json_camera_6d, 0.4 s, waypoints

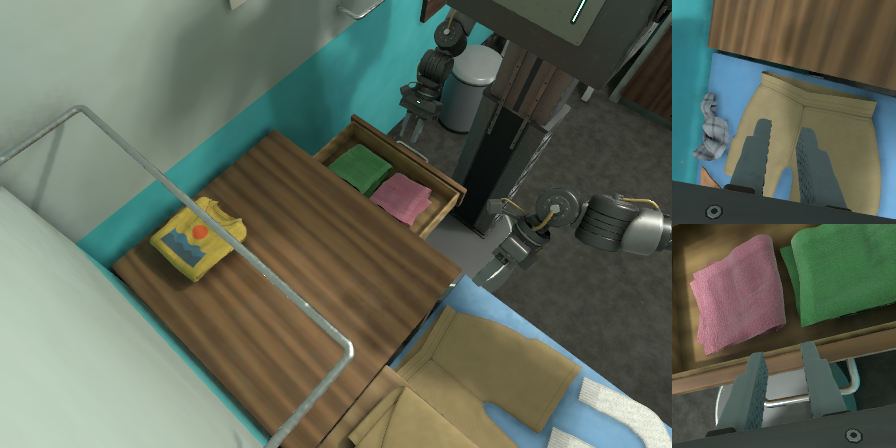R 217 -264 1350, -28 81 51, -73 -53 44, 28. L 299 109 931, -52 68 51, 53 -21 82, 22. Base. Camera 1882, -2 -46 -89
{"right": {"position": [0.217, -0.264, 1.350], "rotation": [-0.624, 0.253, -0.739, -0.730, -0.527, 0.436], "gripper": 0.028}, "left": {"position": [0.299, 0.109, 0.931], "rotation": [-0.669, -0.699, 0.253, 0.531, -0.211, 0.821], "gripper": 0.022}, "base": [0.000, 0.000, 0.000]}

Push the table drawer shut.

{"right": {"position": [0.246, -0.276, 1.382], "rotation": [-0.553, 0.107, -0.827, -0.733, -0.535, 0.421], "gripper": 0.028}, "left": {"position": [0.299, 0.108, 0.931], "rotation": [-0.668, -0.700, 0.254, 0.531, -0.209, 0.821], "gripper": 0.022}, "base": [0.000, 0.000, 0.000]}
